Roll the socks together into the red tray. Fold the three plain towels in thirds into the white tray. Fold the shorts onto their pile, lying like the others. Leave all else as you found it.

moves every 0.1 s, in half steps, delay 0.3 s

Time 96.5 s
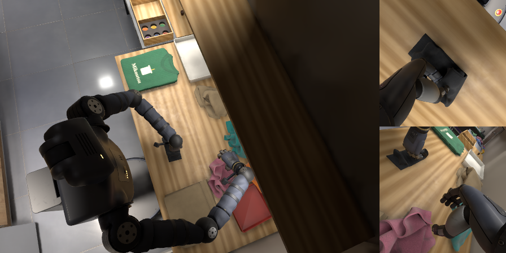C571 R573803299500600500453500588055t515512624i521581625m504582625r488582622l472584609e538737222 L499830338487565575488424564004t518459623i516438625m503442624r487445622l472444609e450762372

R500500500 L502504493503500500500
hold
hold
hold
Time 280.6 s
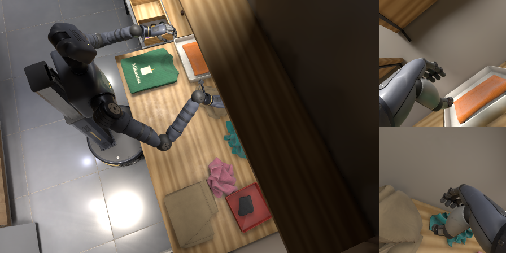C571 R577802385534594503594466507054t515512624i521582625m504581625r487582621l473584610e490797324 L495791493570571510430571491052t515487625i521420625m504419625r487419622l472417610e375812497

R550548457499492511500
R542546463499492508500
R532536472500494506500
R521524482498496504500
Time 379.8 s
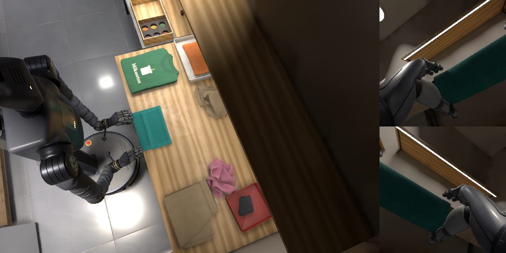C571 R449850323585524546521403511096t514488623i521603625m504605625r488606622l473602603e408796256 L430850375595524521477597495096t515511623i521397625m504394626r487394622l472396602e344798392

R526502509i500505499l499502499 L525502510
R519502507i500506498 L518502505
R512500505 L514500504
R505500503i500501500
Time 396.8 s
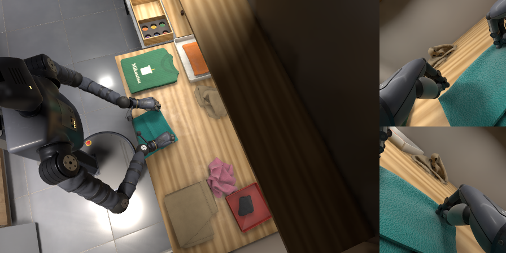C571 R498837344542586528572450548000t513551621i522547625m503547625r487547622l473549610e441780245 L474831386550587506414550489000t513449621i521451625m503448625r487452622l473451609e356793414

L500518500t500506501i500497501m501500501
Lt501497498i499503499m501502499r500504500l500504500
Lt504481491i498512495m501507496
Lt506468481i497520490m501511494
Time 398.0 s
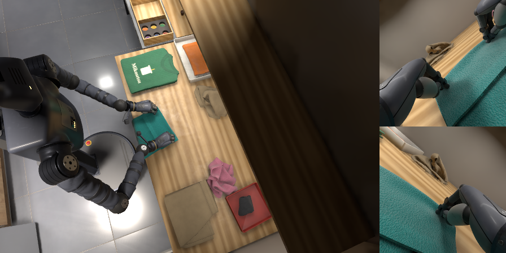C571 R498837344542586528572450548000t513551621i522547625m503547625r487547622l473549610e441780245 L471837384550586506414550489000t512440616i520455624m502449625r487453622l472451609e353795411

hold
L504502502
L507502505
L511500506t508480486
L515500508
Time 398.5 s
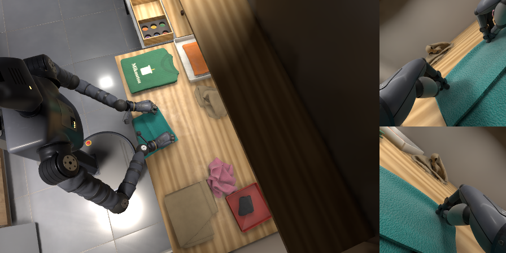C571 R498837344542586528572449548000t513551621i522547625m503547625r487547622l473549610e441780245 L471837384550587506414550489000t512439617i521456623m502449624r487453622l472451609e353795411

L521502508
L522500510
L522500510
L521502511
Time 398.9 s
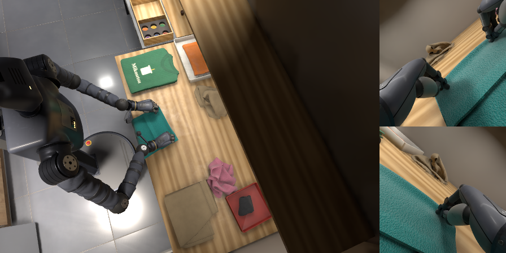C571 R498837344542586528572449548000t513551621i522547625m503547625r487547622l473549610e441780245 L473837385550587506414550489000t512439616i521456623m502449624r487453622l472451609e355794412

L519500510
L519500510
L515502505
L511502504
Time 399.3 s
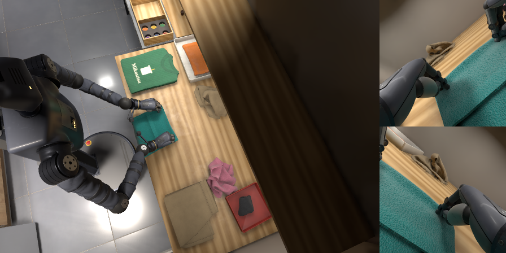C571 R498837344542586528572449548000t513551621i522547625m503547625r487547622l473549610e441780245 L477837387550587506414550489000t512439616i521457623m502449624r487453622l472451609e359794412

L505502503
hold
hold
hold
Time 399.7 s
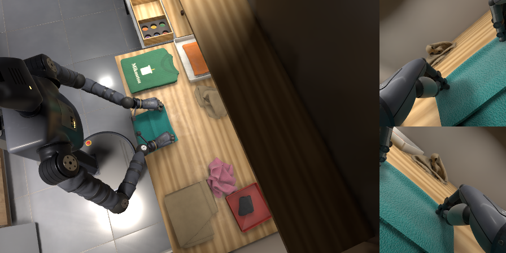C571 R498837344542586528572449547000t513551621i522547625m503547625r487547622l473549610e441780245 L480837389550587506414550489000t512439616i521457623m502450624r487453622l472451609e362794413

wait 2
R497494497500502500500 L500488500502500499500
R493482492502502499500t506523486i497483491m502492495r500501500l500502500 L496476498502500496500t507488492i498511494m503507496r500498500l500498500
R485474486503500495500t503502498i499500499m501502499r500508500l499507500 L490470495500500494500t504508503i500496500m502499499r500492500l499494500
R476470479505500493500t502491503i499504500m501504500r500506500l500506500 L481470490501500492500t503520507i501491502m502497501r500492500l500493500e476500500
R462476472508502491500t502480504i499513501m501512501r499512500l500511500 L467476486502498487500t502529508i500483503m501491501r500486501l500488500e457504487
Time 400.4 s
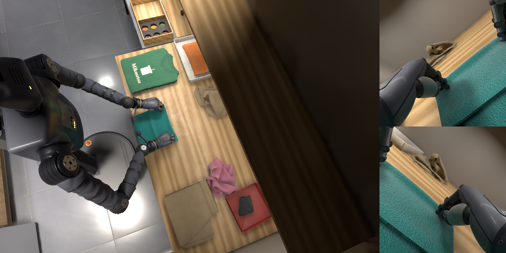C571 R498836344542586527572449547000t513551621i522547625m503548625r487547622l473549610e441780245 L480836389550586506414551489000t512439616i521456623m502449624r487453622l472451609e361794413

R453484467508502488500t502487504i499504500m500506501r500504500l500505500 L450486482502498485500t502523508i500489503m501495501r500495500l500494500
R443490462508500485500t501479504i500511500m501512501r500509500l499509500e459498459 L438490477501500483500t501531509i502482502m500489501r500491500l500492500
R438494459508500485500t500494501i500502500m501504500r501503500l500503500e459494459 L429494474501500483500t500525509i502485504m500493502r500499499l500497500
R430496460509502486500t500490500i500510500m501510500r500510500l500508500e456494462 L425498472502498485500t500533509i502477505m500487502r500492500l500492500
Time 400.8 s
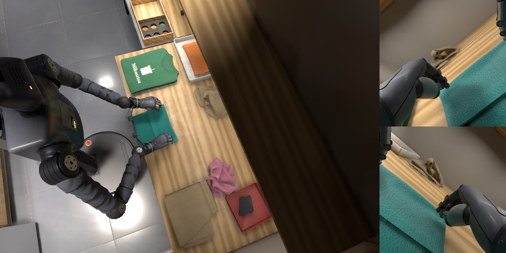C571 R493831340547583530570444545000t514550621i522554625m503551624r487555622l473557610e437779239 L477830387555583508418556489000t514442616i521454622m503448624r487443622l472443609e356794412

R430498463509502486500t500498500i500502500m500503500r500503500l500503500e457496469 L423500472502498485500t499527508i502484506m501492502r501500500l500499500e414490445
R430502466508502485500t500491500i500509500m500509500r500508500l500509500e459498475 L427502474503498482500t499536508i503477506m500486502r500492500l500492500e428484470
R430504471510502484500t500497500i500502500m500502500r500502500l500503500 L429504474503498482500t498529508i503483507m500492503r500501500l501501500e448480501
R428506472510502484500t500491500i500508500m500508500r500508500l500508499 L428506472503498482500t498536508i504475507m500487503r500493500l501493500
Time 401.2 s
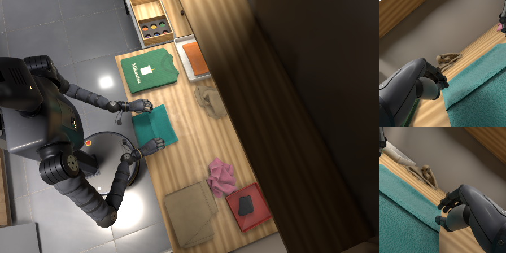C571 R480828331555576535564435540016t515531625i521562626m504562625r488563622l472564610e428778230 L462828382565576509425565490000t514442616i521453620m503445623r487437622l472435609e338795401

R428508472510502484500t500498500i500502500m500502500r500502500l500502499 L427508471504498480500t500513502i501492502m501497501r500501500l500500499
R428510472510502484500t500492500i500508500m500508500r500508500l500508500 L427510471503498479500t501512501i500490500m501490500r500492500l500491500
R429512474510504484500t500498500i500502500m500502500r500502500l500503500 L431512473501498480500t501503501i498498500m500496500r500498500l500498500
R439514476510504481500t500492500i500508500m500508500r500508500l500507500 L441516478501496480500t501510501i498490499m500490500r500490500l500491500
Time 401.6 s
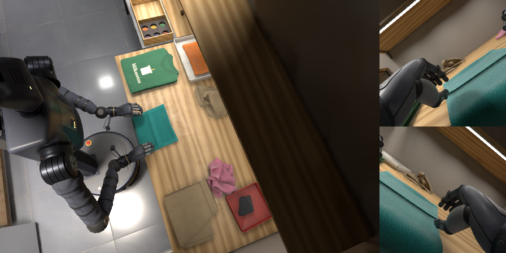C571 R465829324564566539557425534030t515524625i521569626m504569625r487570622l472572609e420778225 L447828376574566512434575490021t512471623i524434627m503435625r488432622l473431610e325791400

R452518481510502481500t500497500i500502500m500502500r500502500l500502500 L452520481503496479500t501502500i498497499m500497500r500498500l500497500
R461534486511502479500t500491500i500509500m500509500r500509500l500508500 L463532485505496475500t501509500i499490499m500490500r500490500l500491500
R468548488513504475500t501497500i500502500m500502500r500502500l500502500 L471548488506496473500t501502500i499498500m500497500r500498500l500497500
R476560491513504475500t501491500i500509500m500509500r500509500l501506500 L479560492506496473500t501510501i499491500m500490500r500490500l500490499
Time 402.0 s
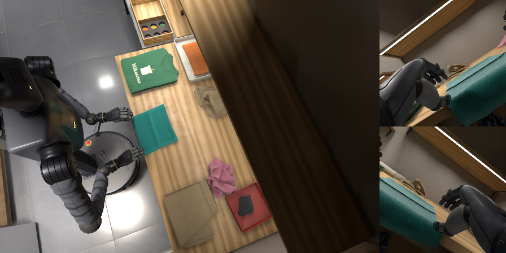C571 R451830318573554542547416527042t515518625i521576626m504576626r487576622l472578609e411780225 L432830370583554515447584491039t513481624i523426627m504427626r488426622l472425610e322788403

R482564495513504478500t500497500i500503500m500502500r500503500l500503500 L483564493505496475500t501503501i499498500m500497500r500497499l500497500
R490554498510504484500t500493500i500507500m500507500r500507500l500505500 L492554497504498480500t501508500i499492499m500492499r500492499l500493499
R496540498505502488500 L496540498502498487500t501505500m500495500
R499522498 L498522501m500496500
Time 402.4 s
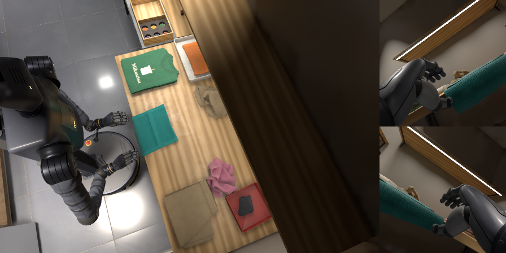C571 R444839316582537545532407518056t515511625i521583626m504583626r487583622l473585609e406788235 L425839367591536519465593493054t514488624i522419626m504418626r487418622l472416610e329793398

Rl500502499
Ll500499500
hold
R502500499l500500501 Lt500503500i500497500m500497500r500497500l500497499
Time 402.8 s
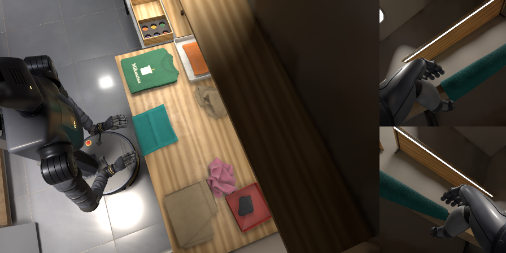C571 R442847315585526546523403512069t515505625i521589626m504589626r487590622l472590609e403794247 L424847366595525520475597495069t515495624i521411625m504411625r487411621l472409609e338797390

R507498499 L506500498
R511494498500498500500l500501500 L513500497500498500500t500503500i500497500m500496500r500496500l500497499
R514492498500496500500 L517502495500496500500t500504500i500497500m500496500r500496500l500497499
R513494497500496500500l500502499 L517502495500496500500t500504500i500497500m500496500r500496500e519504494
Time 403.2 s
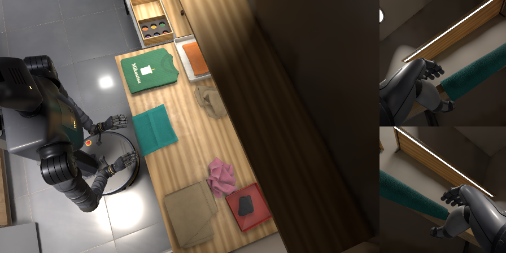C571 R442847315585526545523404512070t515504625i521589626m504590626r487590622l472592608e403794246 L424847366594526521475597495071t515496624i521410625m504410625r487410621l472408608e338797390

R513494497500496500500 L514500495500496500500t500505500i500496500m500496500r500496500l500497499e519504497
R513492499500496500500t500499500m500501500r500501500 L514500495500496500500i500496500m500496500r500496500l500497498e513504494
R513492499500496500500 L514502495500496500500t500504500i500495500m500496500r500496500l500496498
R514494498500496500500 L516500497500496500500r500497500
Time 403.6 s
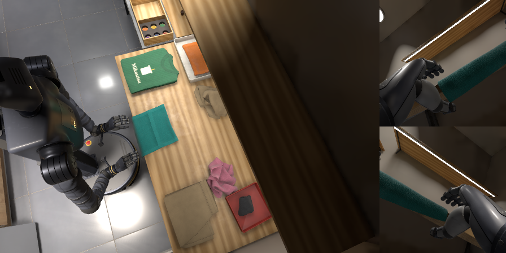C571 R445846315584526547523404513070t515504625i521589626m504590626r487590622l473592608e405793244 L427847366594526523475597494081t515501624i521406625m504405625r487405621l472404607e341798389

R517496501l500499501 L520500501l500499500
R521498506 L524500506t500501500m500499500r500499500l500499500
R524498509l499500500 L525500510
R524498509l500501500 L525500513m500499500r500499500
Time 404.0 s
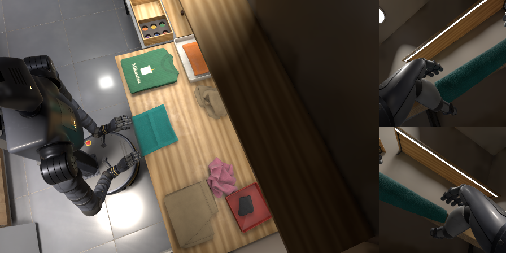C571 R448845315583526549523404514071t515504625i521589626m504590626r487591622l473592608e407792242 L430847365593526525475597493091t515506624i521400625m504400626r487400621l472400605e344798387

R524498509 L525500510
R522500510 L525500510i500499500
R521500508 L525500510
R519498507t500499500i500502500r500499500 L522498510i500501500l500499500
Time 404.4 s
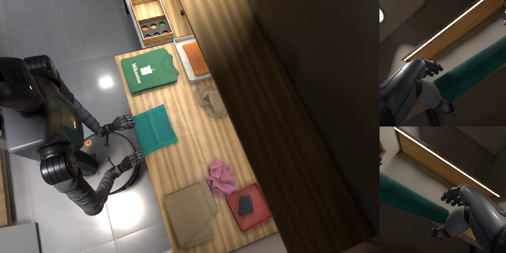C571 R452844316583526550523404514071t515504625i521589626m504590626r487591622l472591608e409791243 L435848366593526526475597493093t515507624i521400625m504400626r487399621l472400605e347799388

R511494504t500506500i500499500m500498500 L511492504t500499500
R500490500t500501500m500499500l500499500 L496486498r500502500
R492488497t500510500i499496500m500497499 L489484496t500494501i500504501m500502500r500506500l500504502
R490486498t500499500i500499500m500499500r500499500l500499501 L489484496t500498500i500502500r500502500l501500500
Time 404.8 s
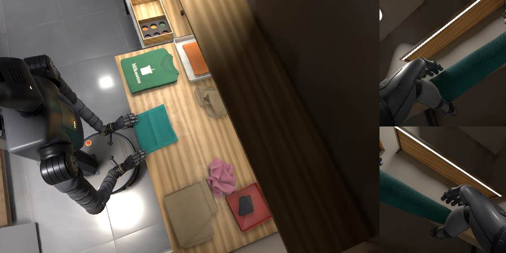C571 R457844318583526550523404514071t515503625i521590626m504590626r487591622l473592608e412792244 L441847369593526526475597493093t515507624i521399625m504399626r487399621l472400605e351799388

R493486498t500504500i500499500m500498500r500494500l500495501 L490484495t500493501i500505501r500505500l500504502
R493488498t500497499r500497500l500497501 L490484495t500499500i500502500m500503500r500501500l500501501
R495490497t500504500r500495500l500496500 L489486496t500493501i500504501r500504500l500504502
R496490498t500499500i500499500m500498500r500499500l499502499 L486488496t501481501i500510501m500506500
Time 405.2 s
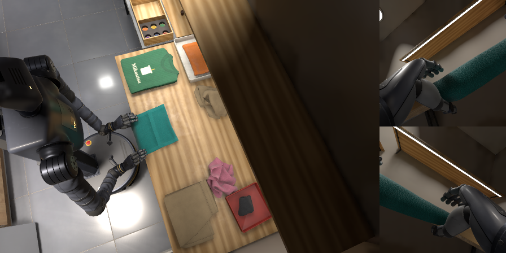C571 R456842318583527550523404514063t515510625i521587626m504588625r487590622l473592608e412791242 L440844369593526526475597493086t515503625i521403626m504401626r487403621l472402606e347799390

R496492498t500506500r500497500l499500499 L486488493t500500499i500502499m500504500
R497492500t501514499i500494500m500496500l499501499 L486488493t500504499i500498499m500501500r500503500l500502501
R497492500t500500499i500497500m500498500r500500499l499503498 L488490495t500491499i500504500m500505500r500505500l500504502
R496494498t500497500i500497500m500497500r500499500l499504498 L488490495t500500499i500504500
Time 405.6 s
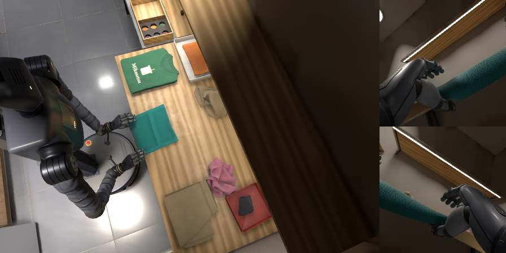C571 R455839317583527550523404514062t515510625i521587626m504587625r487584622l474584611e412790240 L437841368593526526475597493073t515494626i521408627m504404626r487406621l472405607e344798392

R496496498l500500499 L489492496t500501499i500503500
R496496498t500499501i500498500m500498500r500498500l499504498 L490494498t500497499i500502499m500503499r500505500l500505501
Rt500505500r500495500l499499498 L492494497t501479498i500510500m500506499r500505500
R499498498t500502500i500498500m500498500r500498500l498507498 L493496495t500497500i500504500m500505500r500504500l500504500
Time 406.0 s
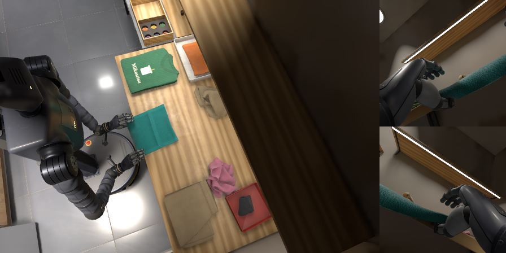C571 R455838317583527550523404514054t515514624i521583626m504583625r487583621l474582611e411789238 L435839366593526526475597493062t515489625i521413626m504410626r487411621l472409609e341797393

R497498500t500506499i500497499m500497499r500495500l499497498 L493496495t500497500i500503500r500506500l500506500
R496496498t500514498i500492499m500495499r500496500l499495499 L492494497t499507501m500504501r500503500l500503500
R496496498t500503500i500498500m500499500l500495499 L492494497t500503500i500501500m500503500r500502500
Rt500495500m500500501r500502500l500502500 L493496498
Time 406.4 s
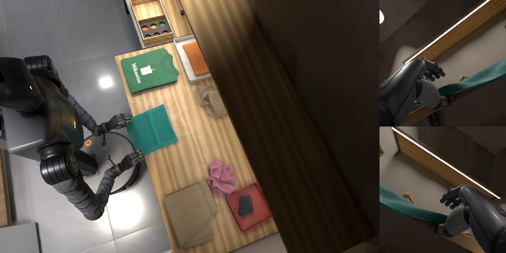C571 R454837317583526550523404514051t515515625i521581626m504581625r487579622l473582610e411789238 L433838366593526526475597493047t516480624i521419626m504416625r487416621l472414610e339797393

Rt500492501
hold
hold
hold
